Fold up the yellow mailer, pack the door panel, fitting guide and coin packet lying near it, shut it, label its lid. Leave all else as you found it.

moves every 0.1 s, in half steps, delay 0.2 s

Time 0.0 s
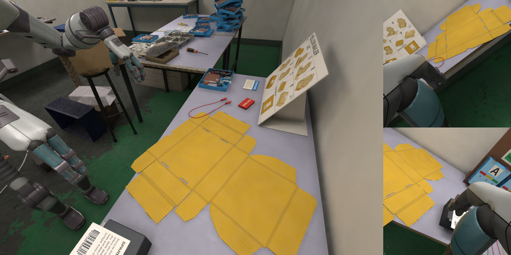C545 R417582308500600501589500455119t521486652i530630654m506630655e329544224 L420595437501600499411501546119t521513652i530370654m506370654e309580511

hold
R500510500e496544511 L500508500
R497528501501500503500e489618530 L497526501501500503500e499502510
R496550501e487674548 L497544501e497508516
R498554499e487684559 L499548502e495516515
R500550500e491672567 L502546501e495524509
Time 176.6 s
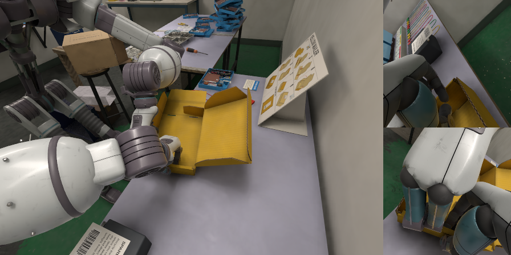C545 R477621328497600499533502594006t520546651i528570653m506574652e372552258 L463615335527596502531489594000t524455633i527428636m509446593e470585467

L503484503i500501499
Rt502522491
Rt502523491i493481491
L500502500i500501499
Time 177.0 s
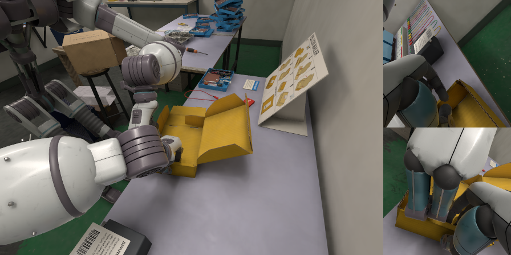C545 R477621327497600498533503594003t520548650i537568653m507574653e372552258 L464611337527596503531488594000t524455633i527427636m509446593e471583468

hold
Rt506525491i498477490m500488495
hold
L502504501
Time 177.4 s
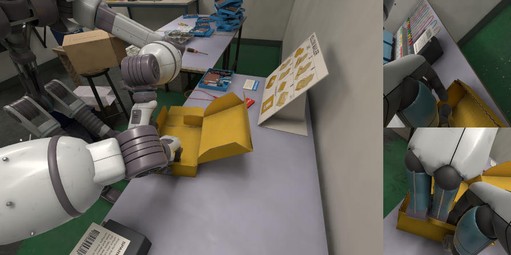C545 R477621327497600498533503594003t517548650i530569653m506574652e372552258 L464611337527596503531488594000t524455633i527428635m509446593e471583467

Rt505528489i490484492
hold
Rt507528488i491483491
Rt509527489i495481490 L503502499
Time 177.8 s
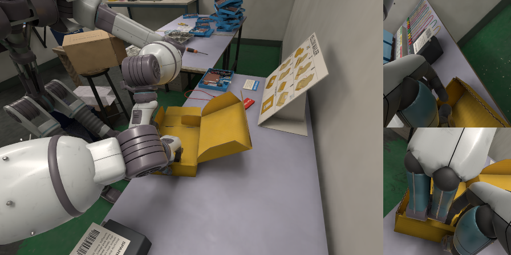C545 R477621327497600498534503594003t517547651i536566653m506574653e372552257 L464611337527596503531488594000t524455633i527428635m509446593e471583468

L502504494502496501500
L498504487502488501500t500497499i500503499m500500498
L497504480503482499500t500499500i500501500m500500499
L495504477504480499500t500497499i500503499m500500499
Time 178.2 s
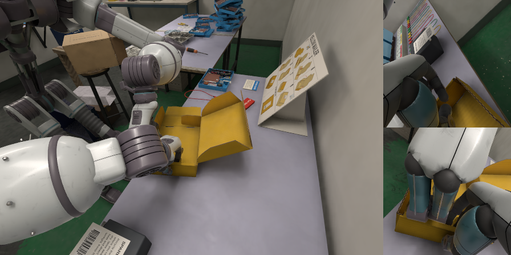C545 R477621327497600498533503594003t518547651i535566653m506574653e372552258 L464612336527596505528488595000t524455633i527429635m509446593e471583466

Rt509528489i493481491 L495502483504484499500t500500501i500500501m500500501
L499502491
Rt511528489i498480490
Lt500501500
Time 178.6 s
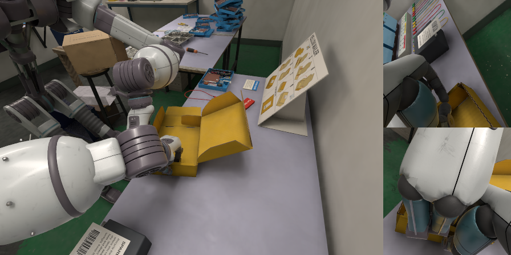C545 R477621327497600498533503594003t516547651i527567653m506573653e372552258 L463612333526596510517485597000t524453633i527430635m509446592e470584461

hold
L500510500
L501528498
Rt510529488i491481490 L503542499
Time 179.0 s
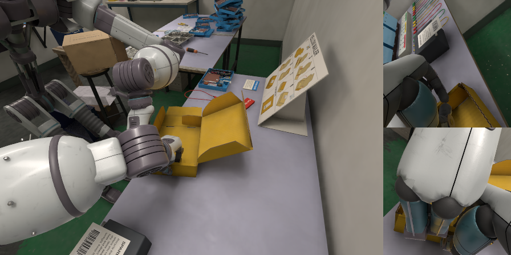C545 R477620327498600498533503594002t519546652i538565653m506573652e372552258 L463612333526596510517485597000t524454633i527430636m509446593e470584461

L503548499
L503550503i499496503
Li498494506
Rt515528488i500480491m501489494 Li498491508
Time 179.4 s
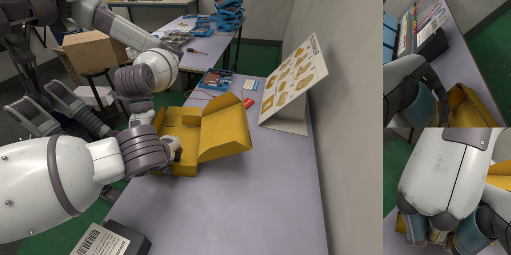C545 R477621327498600498533503594003t516546651i529567653m506573653e372552258 L463616331526596508517487598000t524454633i529435630m509446593e469586461

L500542506i498490509
Li497489510
Li497488511
Li497486512
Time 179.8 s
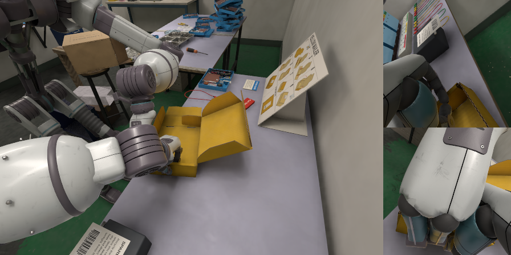C545 R477621327497600498533503594004t516546651i526568653m506573652e372552258 L463616331525596507517488598000t524455633i529435629m509446593e468586461

Li496484513
Li496483513
L502524505i496482513
L502490505i496480513
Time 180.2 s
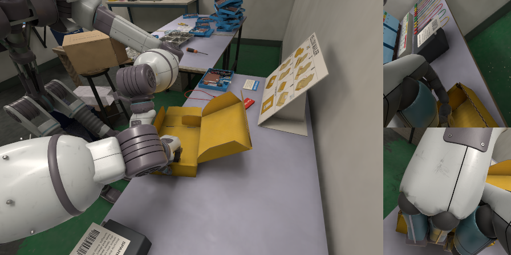C545 R477621327497600498533503594004t516546651i526568653m506573652e372552258 L463616332525597507517489598000t524454633i528435632m509446593e468586462

L507466517504502499500i496481511
R502506501 L513456536499504504500
R502506501500504500500t516529488 L517458561495506509500i500498499
R500506500500510500500 L517470583491506514500i502511493
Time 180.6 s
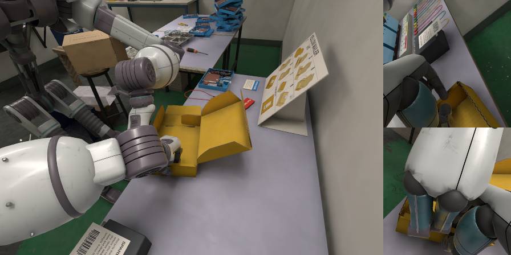C545 R477621327497600498533503594004t516546651i526567653m506573652e372552258 L464611334525597508518487597003t524454633i524417644m509446593e470585462

R498506499501516498500 L519478591490508516500i503513492
R494506500501522498500 L520482594490508516500
R492506499501524498500 L519482591488508517500
R494506500498524499500e478490490 L519482591488508517500i500501499
